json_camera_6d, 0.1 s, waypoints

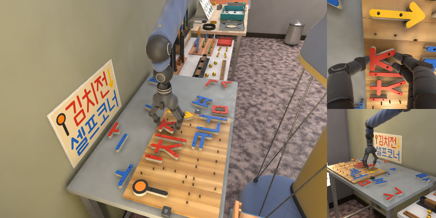R 17 68 989, 7 78 62, 95 15 -29, 59, tips 0 -41 176, 15 41 178, -15 41 178. Base. Camera 724, -5 -78 -62
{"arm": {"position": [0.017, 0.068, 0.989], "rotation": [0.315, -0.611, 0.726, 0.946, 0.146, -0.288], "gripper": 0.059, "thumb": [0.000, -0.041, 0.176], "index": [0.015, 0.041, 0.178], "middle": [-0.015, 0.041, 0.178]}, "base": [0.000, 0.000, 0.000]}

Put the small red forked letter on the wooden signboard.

{"arm": {"position": [0.017, 0.076, 0.994], "rotation": [0.307, -0.605, 0.734, 0.949, 0.132, -0.288], "gripper": 0.045, "thumb": [0.000, -0.027, 0.173], "index": [0.015, 0.030, 0.176], "middle": [-0.015, 0.030, 0.176]}, "base": [0.000, 0.000, 0.000]}
